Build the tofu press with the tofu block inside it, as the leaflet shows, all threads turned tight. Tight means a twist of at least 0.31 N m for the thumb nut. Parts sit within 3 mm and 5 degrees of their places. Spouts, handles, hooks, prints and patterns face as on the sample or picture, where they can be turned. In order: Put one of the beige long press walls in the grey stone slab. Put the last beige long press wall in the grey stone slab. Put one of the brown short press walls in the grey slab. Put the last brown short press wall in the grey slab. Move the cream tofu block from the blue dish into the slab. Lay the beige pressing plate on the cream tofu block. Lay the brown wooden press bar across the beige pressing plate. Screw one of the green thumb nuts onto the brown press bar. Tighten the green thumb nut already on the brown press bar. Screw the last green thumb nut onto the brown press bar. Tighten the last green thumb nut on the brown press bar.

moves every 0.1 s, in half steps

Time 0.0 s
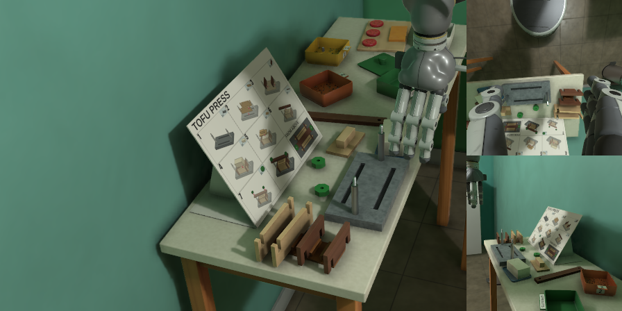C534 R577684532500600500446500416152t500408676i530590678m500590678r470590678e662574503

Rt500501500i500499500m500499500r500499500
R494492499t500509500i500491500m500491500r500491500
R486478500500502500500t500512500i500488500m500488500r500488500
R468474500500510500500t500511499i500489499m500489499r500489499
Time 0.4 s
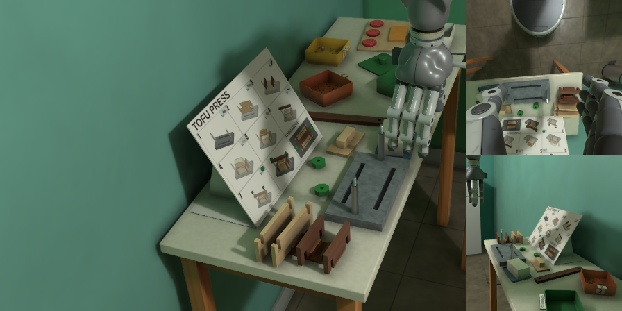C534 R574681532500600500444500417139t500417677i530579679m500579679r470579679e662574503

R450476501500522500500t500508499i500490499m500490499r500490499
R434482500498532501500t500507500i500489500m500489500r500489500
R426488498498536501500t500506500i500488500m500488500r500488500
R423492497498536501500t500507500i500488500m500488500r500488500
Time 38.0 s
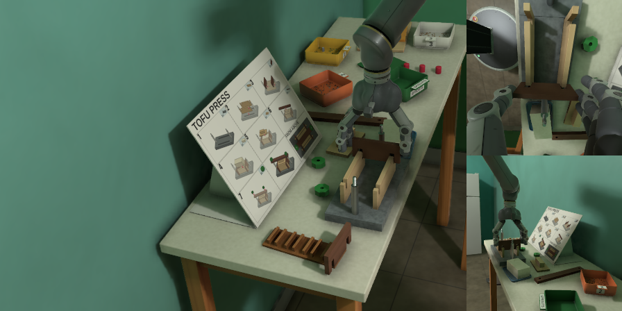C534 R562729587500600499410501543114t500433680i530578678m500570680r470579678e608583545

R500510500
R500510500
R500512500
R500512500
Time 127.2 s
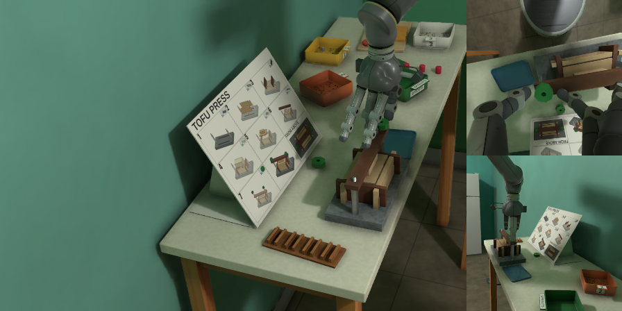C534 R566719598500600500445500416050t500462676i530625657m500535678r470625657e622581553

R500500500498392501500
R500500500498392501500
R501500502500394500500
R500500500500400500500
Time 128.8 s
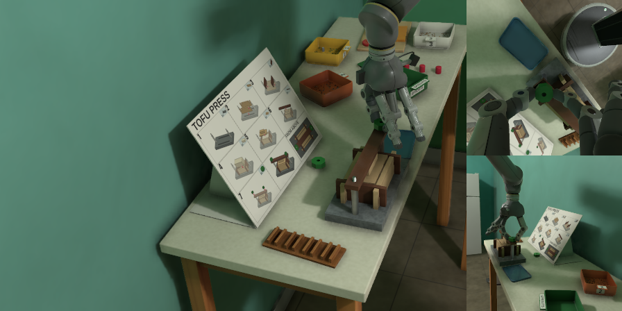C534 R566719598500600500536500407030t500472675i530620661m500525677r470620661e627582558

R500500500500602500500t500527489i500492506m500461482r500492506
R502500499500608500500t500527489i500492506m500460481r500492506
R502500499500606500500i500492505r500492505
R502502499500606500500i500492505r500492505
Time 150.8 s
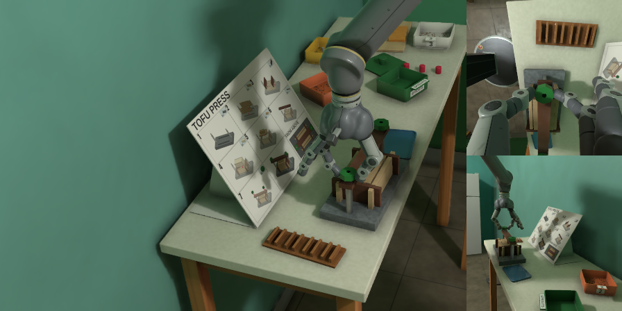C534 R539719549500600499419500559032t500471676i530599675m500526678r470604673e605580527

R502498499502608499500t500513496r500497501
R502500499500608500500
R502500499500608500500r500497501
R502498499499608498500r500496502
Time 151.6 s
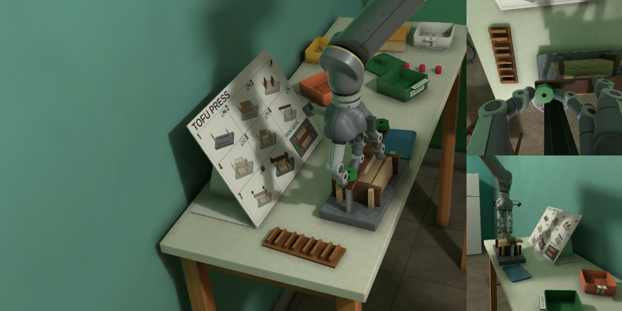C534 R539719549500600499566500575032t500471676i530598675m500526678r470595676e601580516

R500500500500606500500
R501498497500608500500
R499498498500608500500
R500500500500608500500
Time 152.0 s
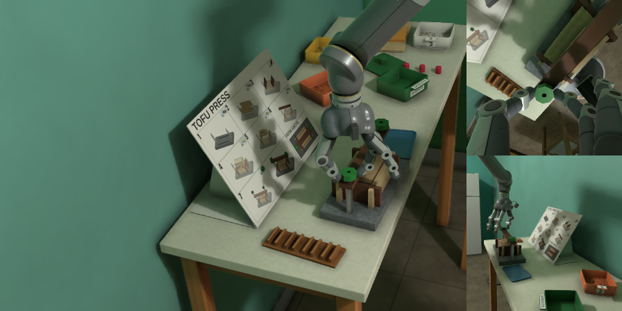C534 R540719549500600499600500502032t500471676i530598675m500526678r470595676e599582510

R499500498500608500500
R499498498500600500500
R499498498500562500500
hold
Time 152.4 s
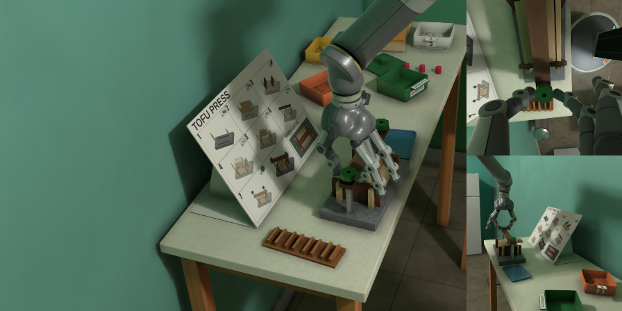C534 R540720549500600499579500439032t500471676i530598675m500526678r470595676e597583504

hold
hold
Rt500507498m500490497e497504492
R499498498500496500500t500499500m500499500
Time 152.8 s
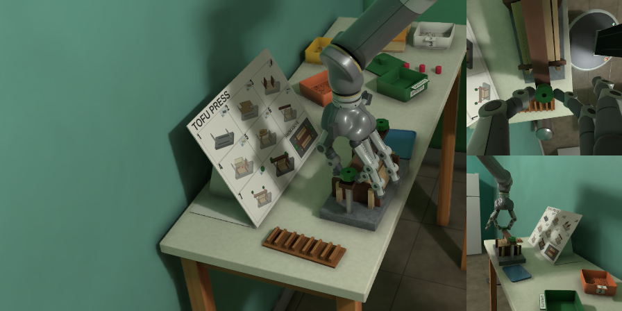C534 R540719549500600499578500438032t500471676i530598675m500526678r470595676e596584503

Rt500498500m500501500
R500500500500490500500t500497500m500502500
R500500500500454500500t500497500m500503500
R500500500500414500500t500494500i500508496m500507500r500508496
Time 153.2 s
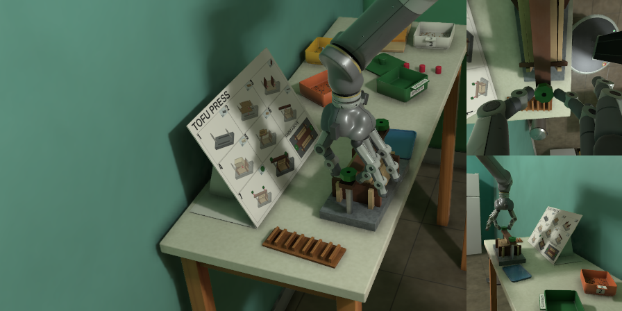C534 R539719548500600499583500444037t500468676i530598675m500529678r470595676e597583504

R501500502500396500500i500515491r500517491
R501500502500392500500t500496500i500514491r500517490
R500500500500390500500i500511493r500516489
R500498500498392501500i500511492r500514490
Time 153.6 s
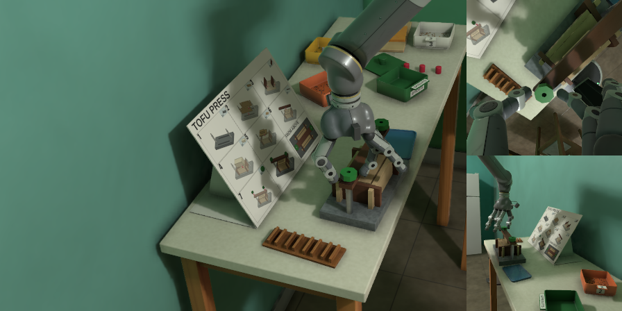C534 R539720548500600500595500530049t500463676i530614666m500535678r470613666e599581511

R500498500498392501500i500509493
R500500500500392500500r500506495
R500500500500392500500i500505496r500502498
R500500500498392501500r500502498
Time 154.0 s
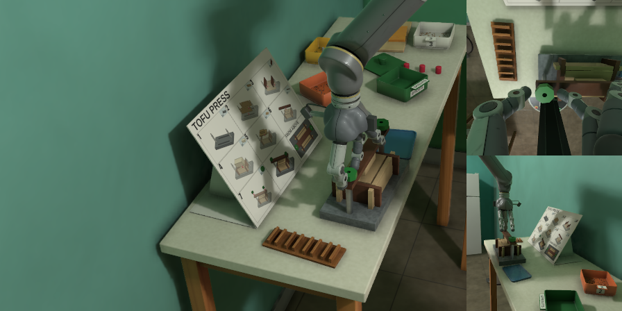C534 R539719548500600500551500586050t500463676i530621660m500535678r470622659e602580517

R501500502498394501500r500504496
R501500502500392500500
R500498500500392500500
R499498498498392501500r500504496
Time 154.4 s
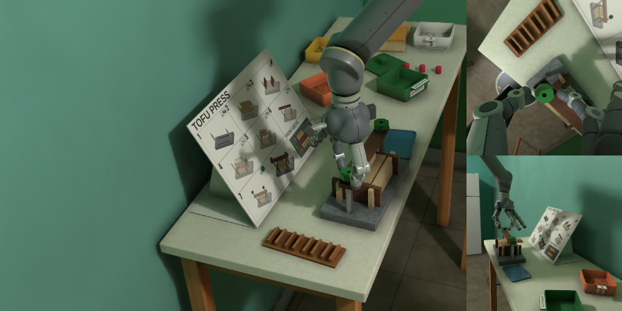C534 R539719548500600500461500592050t500463676i530624657m500535678r470622660e604580523

R500500500498392501500r500503497
R501500502500392500500
R500500500500394500500
R500500500500394500500
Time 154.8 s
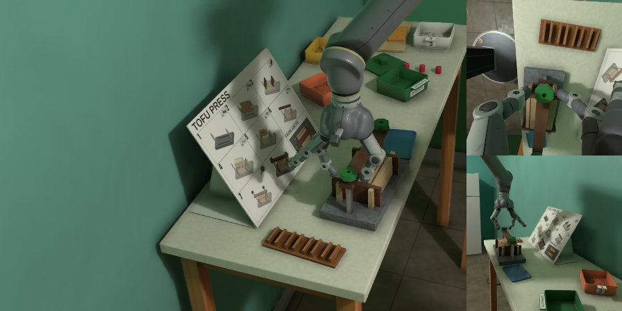C534 R539719548500600500406500534050t500463676i530624657m500535678r470621660e605580528

R501500502500392500500
R501500502498392501500r500503497
R502500499498392501500
R500500500500392500500
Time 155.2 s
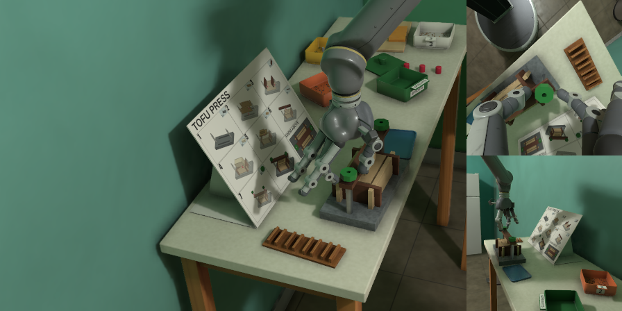C534 R540719549500600499412500453050t500463676i530624657m500535678r470620661e607580533

R500498500500392500500r500503497
R500500500500394500500
R500500500500392500500
R500500500500392500500r500503497
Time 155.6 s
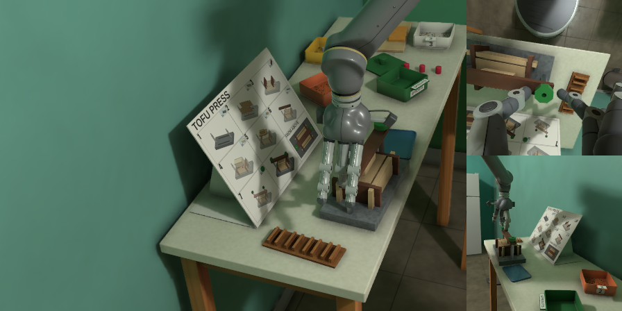C534 R540719548500600500465500406050t500463676i530624657m500535678r470619662e609580538

R500500500500394500500
R500500500500392500500r500503497
R500500500498392501500r500507494
R500500500498400501500
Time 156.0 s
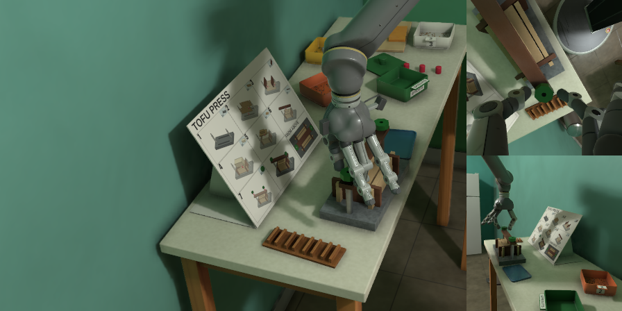C534 R539719548500600500555500416050t500463676i530624657m500535678r470618663e611582544

R501500502500438500500r500508493
Rr500503497
hold
hold
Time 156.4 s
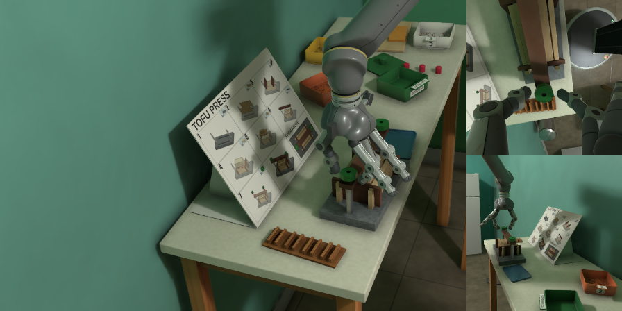C534 R540719548500600500575500434050t500463676i530624657m500535678r470624657e611582546

R500500500t500504500m500496500
R499500498500502500500t500512500m500488500
Rt500504499i500499501m500495499r500499501
R500500500500508500500t500502500i500500499m500498500r500500501
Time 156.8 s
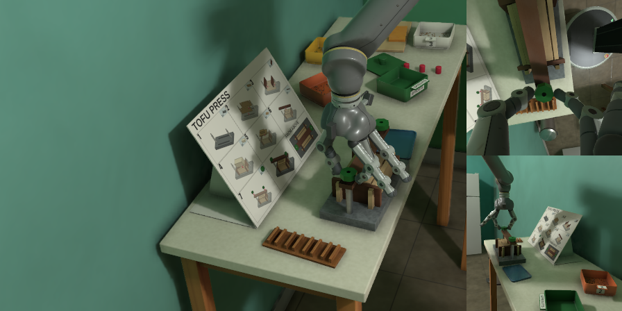C534 R539719548500600500575500434036t500469676i530624657m500528678r470625657e611582546

R500500500500546500500t500503499i500499500m500496499
R500498500500586500500t500509498i500496503m500488497r500496503
R500498500502604499500t500513496i500494505m500481494r500493506
R500500500502608499500t500513496i500492506m500481493r500491507
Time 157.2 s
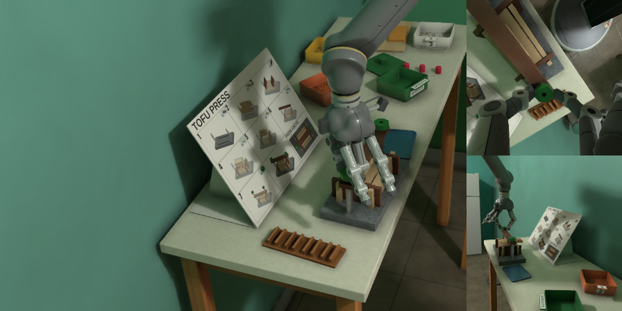C534 R539719548500600500539500408031t500471675i530622659m500526677r470620661e610581542

R500500500501608502500t500513496i500492506m500481494r500493505
R500498500501608502500i500492506r500495504
R502498499500608500500i500492505r500498501
R502500499500608500500i500492505
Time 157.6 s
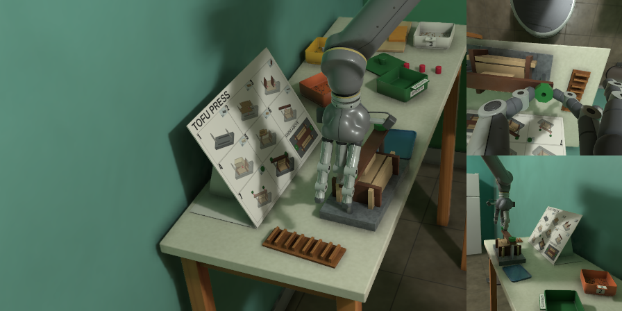C534 R539719548500600500449500414030t500471675i530611667m500524677r470608670e608580536

R502500499500608500500i500492505
R502500499500608500500i500493504r500496503
R502500499500608500500i500492504r500494504
R502498499500608500500i500492504r500496502
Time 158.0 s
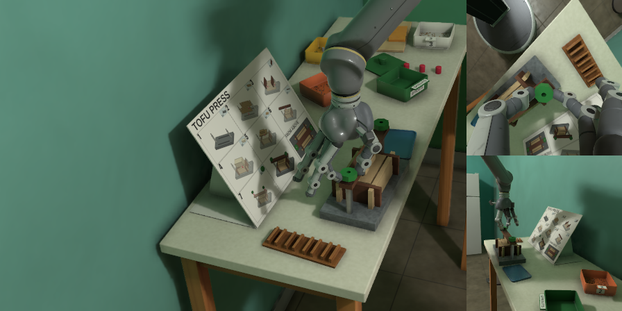C534 R539719549500600500402500479030t500471675i530601673m500525677r470606672e607580531

R501500497500608500500r500501499
R501500497500608500500i500496503r500500499
R501498497500608500500r500497501
R501500497500608500500
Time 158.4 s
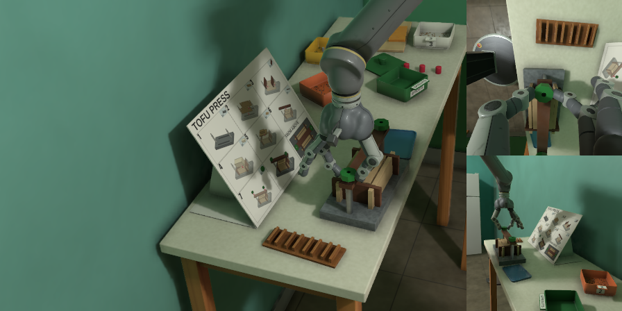C534 R539719549500600500413500550030t500472675i530596676m500525677r470604672e605580526

R501500497500608500500r500494503
R501498497500608500500r500494503
R499500498500608500500
R498500497500608500500
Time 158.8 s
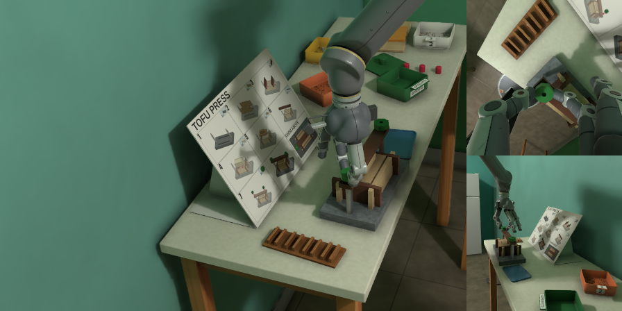C534 R540719549500600500488500599030t500472675i530595677m500525677r470597676e603580521

R498498497500608500500
R499500498500608500500e488504469
R499500498500608500500
R499500498500608500500
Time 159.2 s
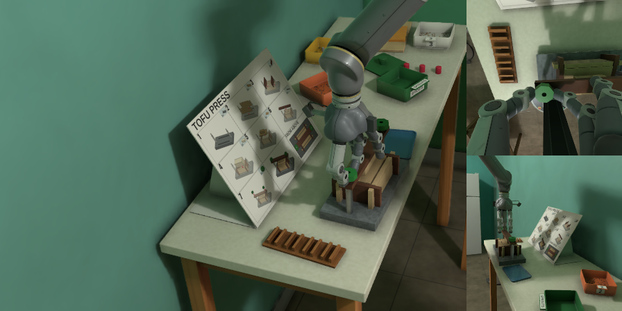C534 R540719548500600500565500576030t500472675i530595677m500525678r470596676e601581515

R499500498500608500500
R499500498500608500500
R499500498500608500500
R500500500501608502500
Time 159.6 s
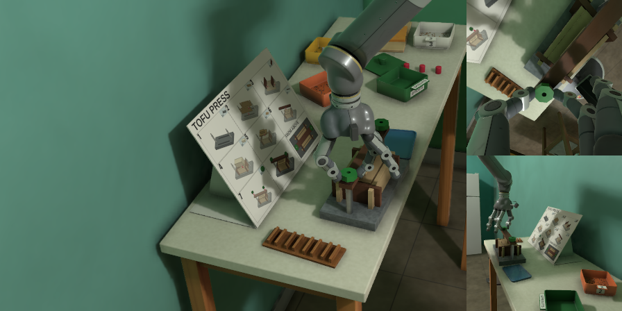C534 R540719548501600500600499502030t500472675i530595677m500525677r470596676e598582509

R500500500501606502500
R500500500500600500500
R498498501500562500500
R500498500500520500500
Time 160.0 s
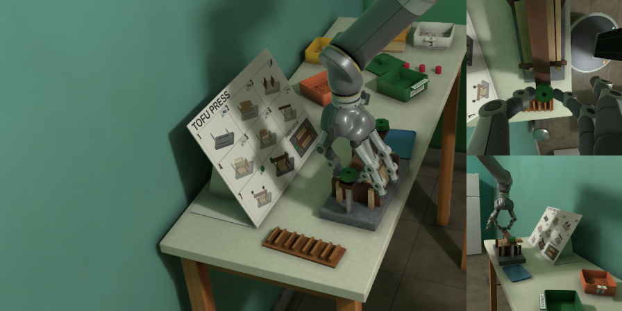C534 R539719548500600500579500439030t500472675i530595677m500525678r470596676e596584502

hold
hold
Rt500506498m500490497r500499500
Rt500499500m500499500r500501500e498502490
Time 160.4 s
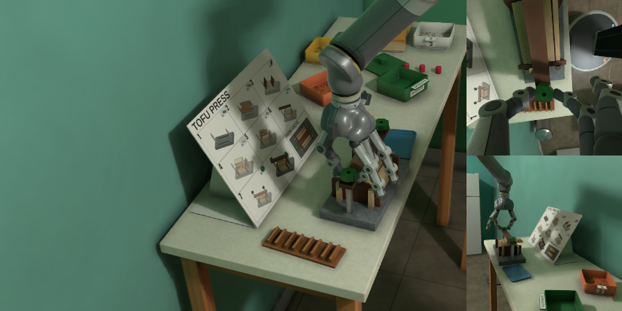C534 R539719548500600500579500438031t500471675i530595677m500525678r470595676e596584502

R500500500500498500500t500498500m500501500r500501500
R500500500500490500500t500498500m500503500
R500500500500454500500t500497500m500504500r500499500
R500500500501416502500t500492500i500508496m500509500r500507496
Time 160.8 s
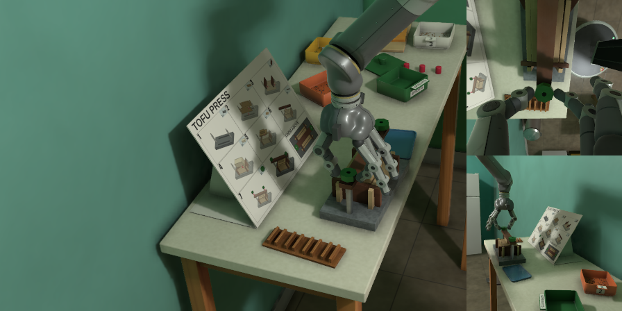C534 R539719548500600500591500460038t500468675i530595677m500529678r470596676e596584502

R500500500500396500500t500492500i500517491m500507500r500516491
R501498502500392500500t500495500i500517490r500517490
R500498500500392500500i500514491m500502500r500516489
R500500500500392500500r500513490
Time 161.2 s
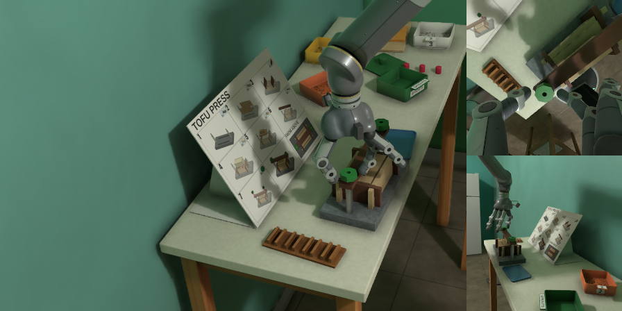C534 R539719548500600500592500540050t500462676i530613667m500535678r470616664e599581510

R500500500498392501500i500507494r500510492
R500500500498392501500r500506495
R501500502500392500500i500505496r500503497
R500498500500392500500i500507495
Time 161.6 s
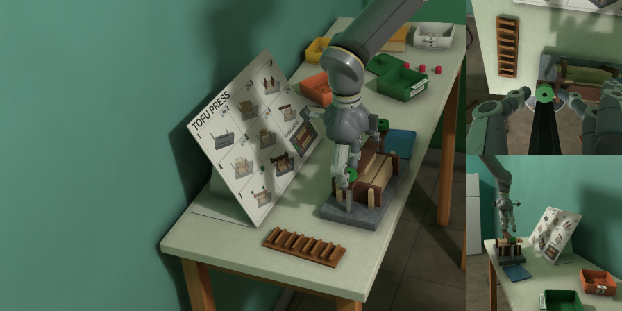C534 R539719548500600500532500595050t500462676i530616665m500535678r470624658e602580516

R500500500500392500500r500501499
R501500502500394500500i500506495
R501500502500394500500i500506495
R500498500500392500500
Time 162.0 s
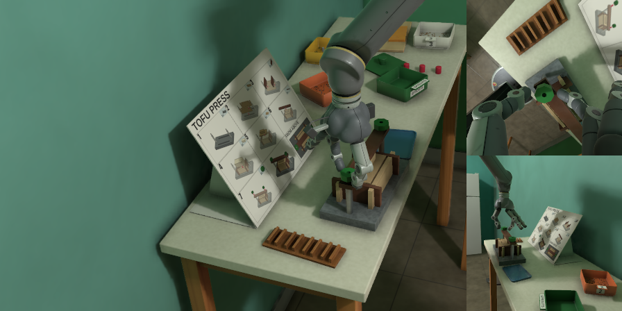C534 R539719548500600500452500588050t500462676i530624658m500535678r470625657e604580522

R500498500499392498500
R500500500499392498500
R500500500500392500500
R500500500500392500500
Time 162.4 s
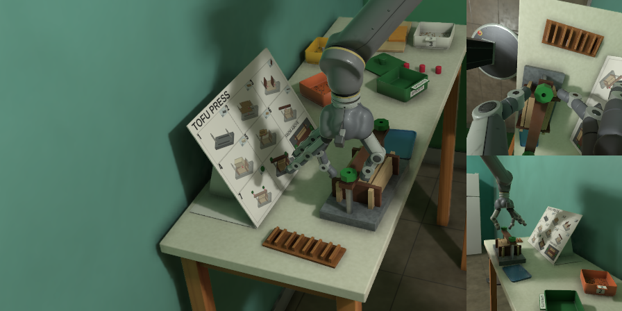C534 R539719548500600500403500523050t500462676i530624658m500535678r470625657e605579527

R502500499500392500500
R500500500500394500500
R501500502500394500500
R501500502500392500500
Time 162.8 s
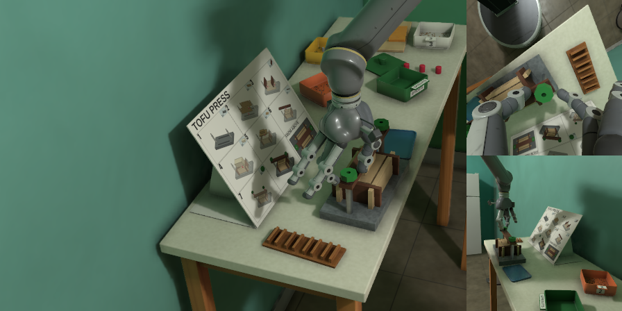C534 R539719548500600500417500445050t500462676i530624658m500535678r470625657e607580532

R500500500500392500500
R500500500499392498500
R500500500499392498500
R500500500500392500500
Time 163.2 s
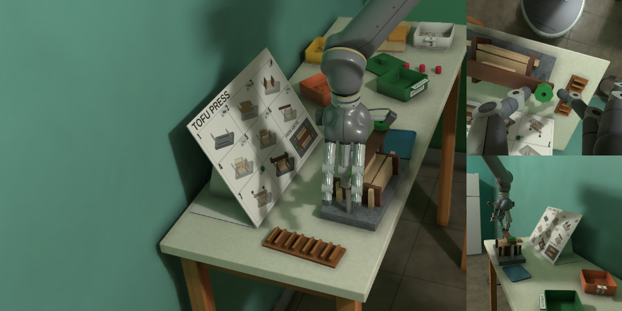C534 R539719548500600500485500401050t500462676i530624658m500535678r470625657e608580537

R500500500500394500500
R500500500500394500500
R500500500500392500500
R500500500500398500500
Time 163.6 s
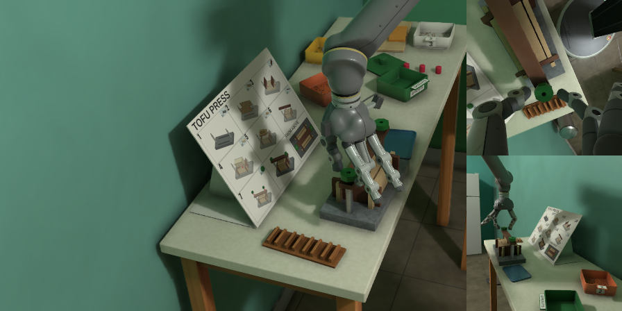C534 R539719548500600500563500422050t500462676i530624658m500535678r470625657e610581543

R500500500500438500500
hold
hold
hold
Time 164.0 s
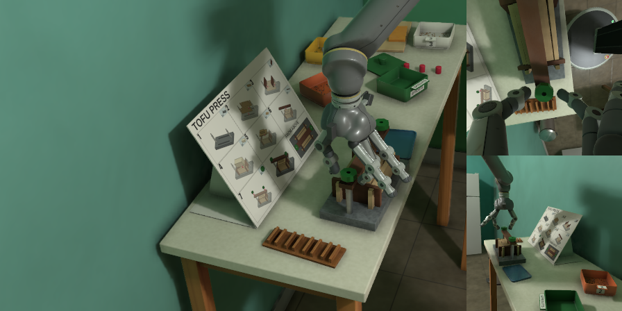C534 R539719548500600500575500434050t500462676i530624658m500535678r470625657e611582545

R501498502t500504500m500496500
R501498502498502501500t500511500m500488500
Rt500511500
R501500502500508500500t500503500m500495499
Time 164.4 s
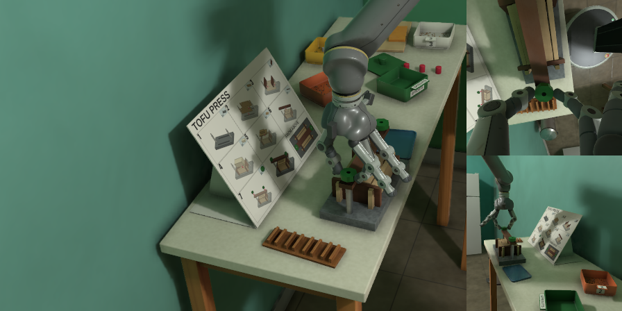C534 R540719548500600500574500433033t500470676i530624658m500526678r470625657e611582545

R500500500500546500500t500512497i500498502m500482494r500495504
R500502500499586498500t500520493i500494505m500469487r500493506
R500502500499604498500t500525490i500490508m500463483r500492506
R500502500500606500500m500465484r500492506
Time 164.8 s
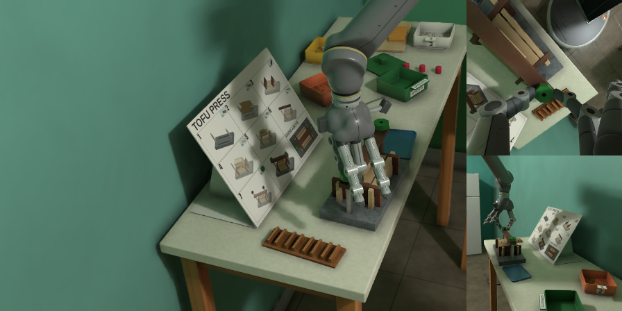C534 R540719548500600499520499402029t500473675i530617664m500524677r470617663e610581541

R500502500500608500500t500523491i500492506r500492506
R500502500500608500500t500522492i500492505m500466485r500492505
R500502500500608500500i500492505r500492505
R500502500500608500500i500492505r500492505
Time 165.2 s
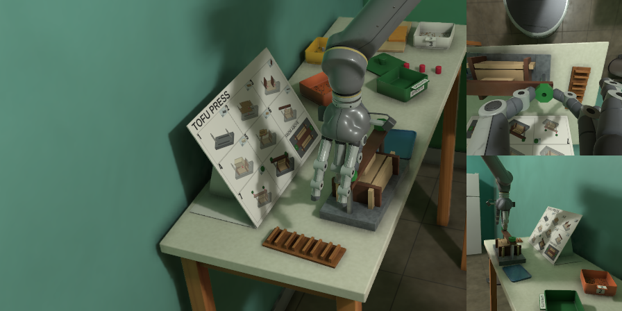C534 R539719548499600499441499419029t500473675i530607670m500525677r470608669e608580536

R500502500499608498500i500492505m500467486r500492505
R500502500501608497500t500521492i500492504r500492505
R500502500502608499500i500495502r500491504
R500502500500608500500i500497501
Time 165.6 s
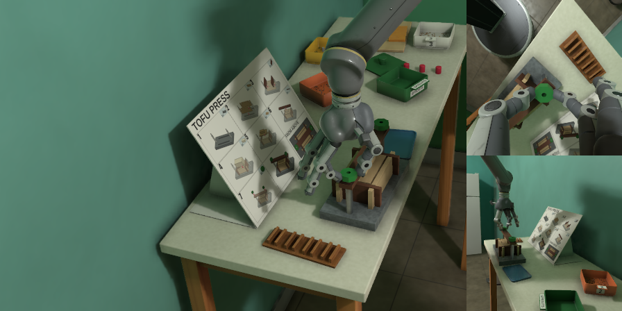C534 R539719549500600500401500489029t500473675i530599674m500525677r470597675e606580531

R500502500500606500500i500496502m500468486r500496502
R500502500499608498500
R500502500499608498500
R500502500500608500500
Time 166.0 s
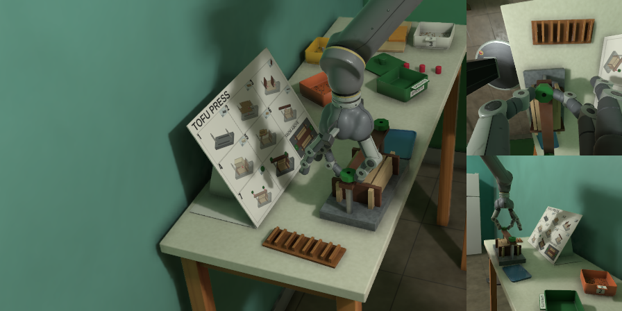C534 R539720549500600499418500558029t500473675i530595676m500525677r470595676e605580526

R502502499500608500500
R502502499499608498500
R500502500499608498500
R499502498499608498500
